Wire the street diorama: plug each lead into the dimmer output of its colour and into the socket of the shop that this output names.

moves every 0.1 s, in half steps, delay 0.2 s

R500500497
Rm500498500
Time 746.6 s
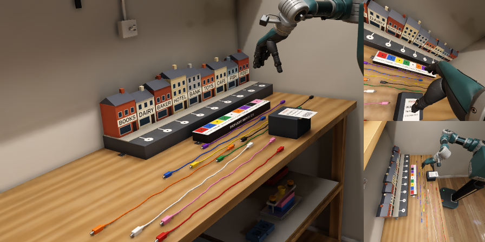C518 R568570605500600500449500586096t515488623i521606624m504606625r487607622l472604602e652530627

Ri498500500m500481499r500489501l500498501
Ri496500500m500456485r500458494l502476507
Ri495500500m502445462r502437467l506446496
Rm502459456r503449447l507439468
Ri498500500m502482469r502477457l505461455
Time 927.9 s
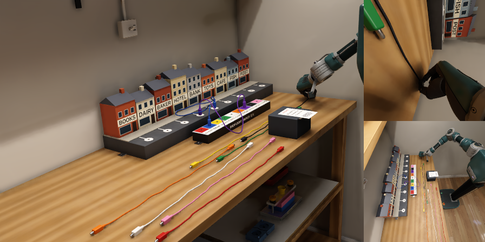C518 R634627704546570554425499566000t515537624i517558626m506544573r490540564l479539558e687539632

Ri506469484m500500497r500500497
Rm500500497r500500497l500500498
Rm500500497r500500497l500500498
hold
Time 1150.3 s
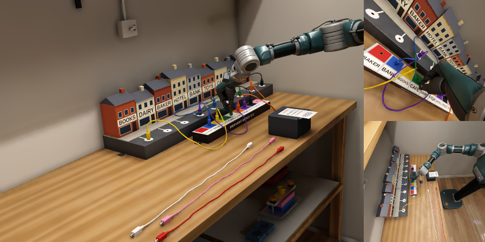C518 R536610626514598516427500568000t515540626i517553626m506544567r490541559l478541554e630550615

R497520490
R497520490
R496520492
R496518492
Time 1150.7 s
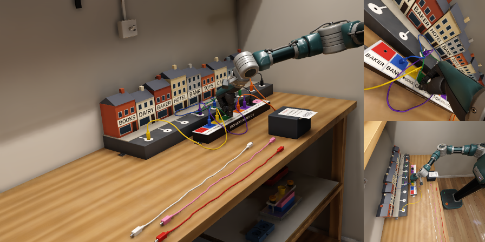C518 R535615625515598515427500569000t515540626i517553626m506544567r490541559l478541554e628551614

R497512493
hold
Rt501513496i502487495l501500500
Rt501515496i502486495m500500499r500501499
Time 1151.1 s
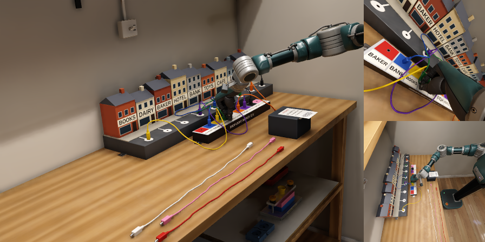C518 R535618624515598516427500569000t515540626i516553626m506544567r490541559l478541554e627553613

Rt501516496i503485495m500501498r500501498l501500499
Rt501517495i503484494l500501498
Rt501518494i503482493m500501498r500501498
Rm500500498
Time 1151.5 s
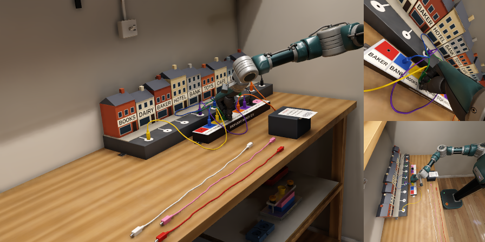C518 R535618624515598516427500569000t515540626i517553626m506545565r490542558l479541553e627553613

Rl500500499
Rt500518494r500500499
hold
hold
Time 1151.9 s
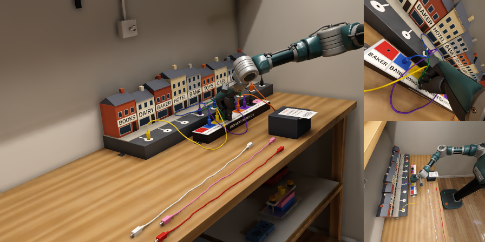C518 R535618624515598516427500569000t516540626i520553626m506545563r490543557l478542551e627553613

R501502496
R501500496t500517494
Rt499509497i498490496m500499503r500499502l501500501
Rt499497498i497502499m500498507r500499504l501499503
Rt499491498i497510499m500500508r500498508l501498508
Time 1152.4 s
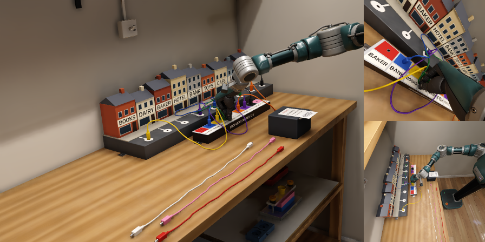C518 R534618624515598516427500569000t517540626i520552626m506545563r490543556l478542551e627553613

Rt501490498i498512499m500500506
Rt501490499i498512500m500500505
Rt500496500i499505500m500500502r500500502
Ri500500501m500500502r500500502
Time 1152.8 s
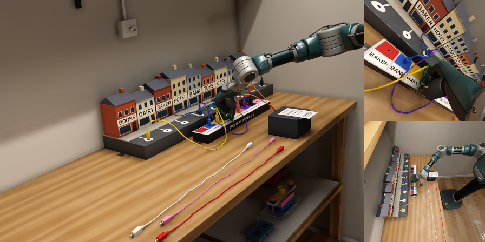C518 R535618624515598516427500569006t515532624i516562625m506544572r490541564l479539558e627553613

Rt500498500i500501500
R501494498t500498500
R501490498503500500500
R502478497507500493500
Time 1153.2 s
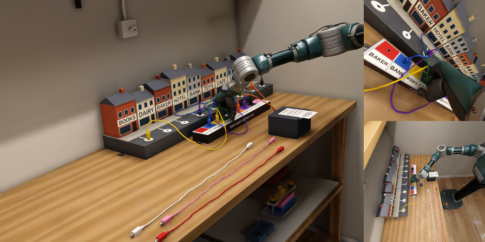C518 R535618624515598516427500569011t515528624i515565625m507543574r490540566l479540559e627553613

R504470495514498488500
R505468494519498484500
R507470493522498479500
R506474492526498477500
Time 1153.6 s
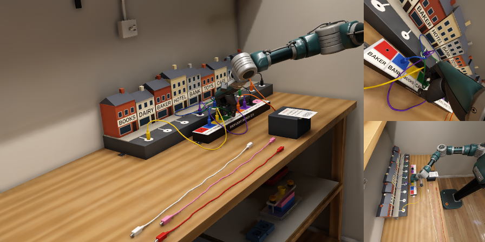C518 R535613624520595522427500568013t515527624i515566625m507544574r490540566l479540559e626551612

R505478494526498477500
R505486494521498481500
R504490495515498486500
hold
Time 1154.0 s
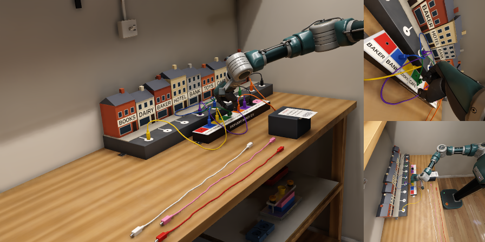C518 R537608623534586538426500567013t515527624i515566625m507544574r490540566l479540559e620548609

R502496497
Re496492499
hold
hold
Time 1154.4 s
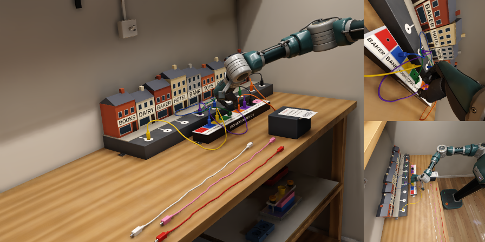C518 R538607624537583542425500566013t515527624i515566625m507544574r490540566l479540559e617547607

hold
hold
R503498500497490500500
R503498502497482500500
R507496507494472501500
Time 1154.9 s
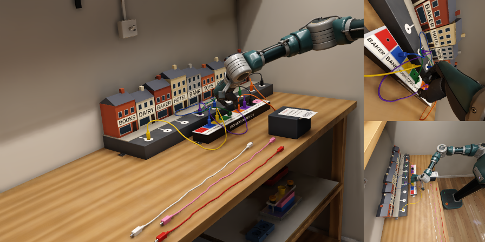C518 R537607623537583542425500566013t515527624i515566625m507544574r490540566l479540559e617546607

R507496507492466501500
R509496509490462503500
R509496509490462503500i500501500
R507496510490462503500t500504499i500497499m500500499r500500499
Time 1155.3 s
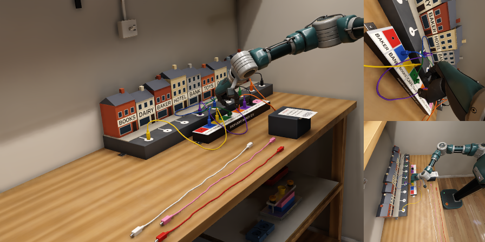C518 R538607625529585545414502552013t515527624i515566625m507544574r490540566l479540559e624545613

R507496510490462503500t500501500i500499500m499500500r500499500
R507498510492460504500t500503500i500498500m500500499r500499500e544490522
R507500510490460503500t501506499i501495499m500500498r500500498l500500498
R507502510490462503500t501510497i501490497m500500497r500500497
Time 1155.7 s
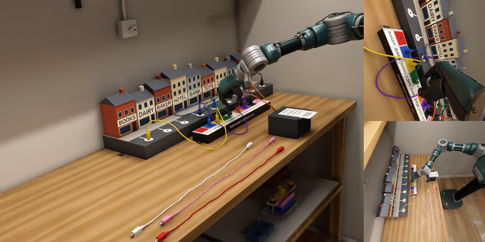C518 R539607628515588545404503526010t515529624i515564625m506544574r490540566l479540559e635544619

R507504510492462501500t500497501i499502501m500500501r500500501l500499501
R507504510492462501500r500500502l500500502
R507502510492464501500t499493502
R507502507493472503500l500500501
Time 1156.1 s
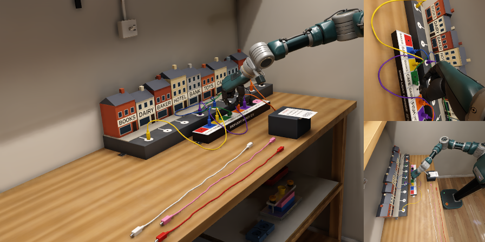C518 R540607630501591542400502498001t516535622i516558623m506543572r490540564l478539558e643542622

R504500505496480502500
R502500501497490500500
hold
hold
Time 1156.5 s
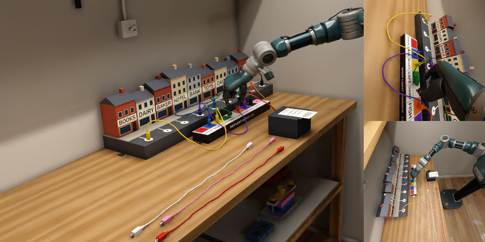C518 R541608633491593537403500477011t515529624i515565626m506544574r490540566l478539560e648541623

R501498496
hold
hold
R497506498508500503500t500501500i500499500
R492514497516500505500
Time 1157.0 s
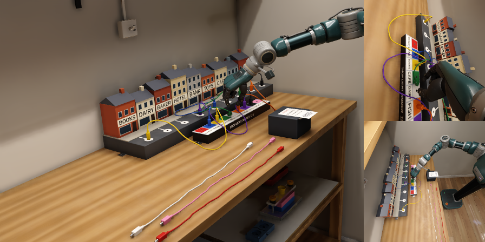C518 R541608633491593536403500476011t515529624i515565626m506544574r490540566l478539560e648541623

R490522493524500505500
R489524495525500506500
R491524496521502505500
R495522496514500505500
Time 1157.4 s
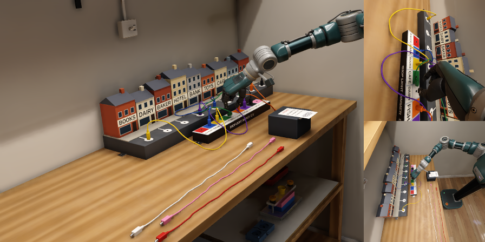C518 R539611633489588547403500476010t515529624i515564626m506544574r490540566l478539560e647543623

R498520496508500503500e495510496
R500520497e495510496
R500510497e497506498
hold
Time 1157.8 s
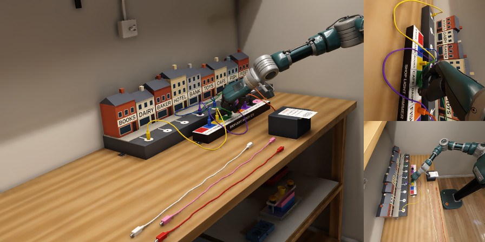C518 R538616633487583554403500476010t515529624i515564626m506544574r490540566l478539560e645548622

hold
Rt500503500i500496500
Rt500505500i501494500
Rt500505500i501494500
Rt500505500i501494500
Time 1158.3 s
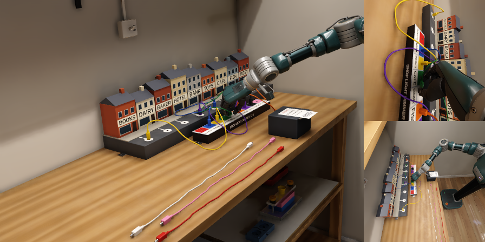C518 R538617633487583554403500476009t515530624i515563626m506544574r490540566l478539560e645548622

Rt500505500i500495500
Rt500503499i500495498m500500499l501500499
Rt500505498i501493497m500500497r500500497l501500497
hold
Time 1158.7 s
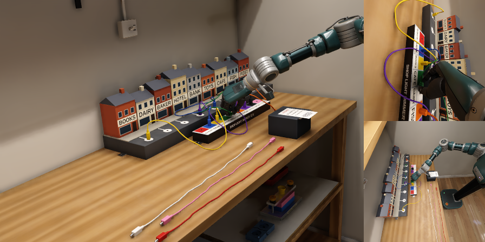C518 R538617633487583554403500476002t515534625i516558627m506544574r490540566l478539560e645548622

Rt501509498i501492498m500500497r500500497
Rm500500497r500500497l500500498
hold
Rm500500497r500501498l500501498
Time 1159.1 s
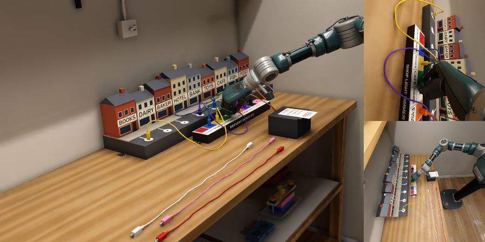C518 R538617633487583554403500476001t515534624i516557626m506544571r490540563l479539557e645548622

hold
hold
Rm500500498r500501498l500501499
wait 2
Rt501513496i502487496
Rt502519494i504481493l500500499
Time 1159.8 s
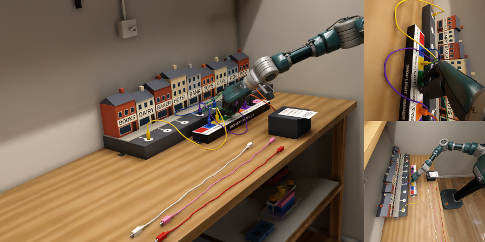C518 R538617633487583554403500476001t515535625i516557626m507544566r490541559l478541554e645548622

R498494499493504500500t502521492i504479491m500501498r499501498l500500498
R497490500484508501500
R496484502478512504500i501479491m500501498l500501498
R496482505473514503500t505520493r500501499
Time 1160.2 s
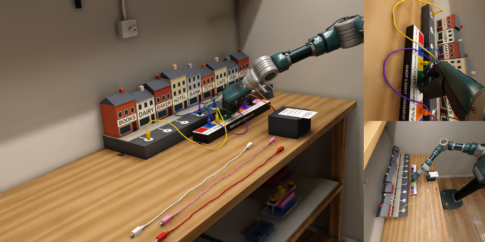C518 R537616633488585552402499478000t514536625i517556626m507545565r490542558l478541553e645548622

R495482506470516503500
R495484506468518504500
R495486506468518504500
R497488508468518504500
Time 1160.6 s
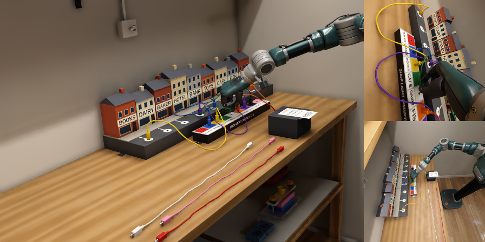C518 R537614634490593535401493489000t514535625i516556626m507545564r490543557l478542551e645546622

R497490508468516504500
R497490508466516503500
R497490508466518503500
R495492506468518504500
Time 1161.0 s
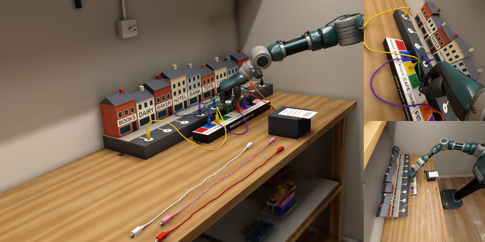C518 R536612635490599513401489504000t515535625i516556626m507545564r490543557l478542551e645547622

R497492508468518504500
R500494507469516502500
R500494507469516502500
R499496509468518504500
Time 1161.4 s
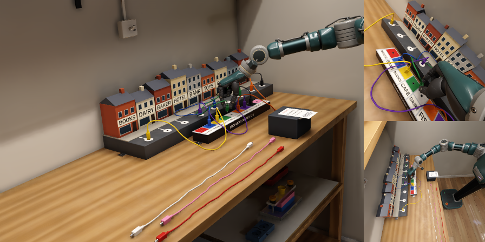C518 R535610637488599491402490519000t515535625i516556626m507545564r490543557l478542551e644549621

R499498509468518504500e492514494
R499496509468518504500
R500496507470516503500
R503498507472514502500
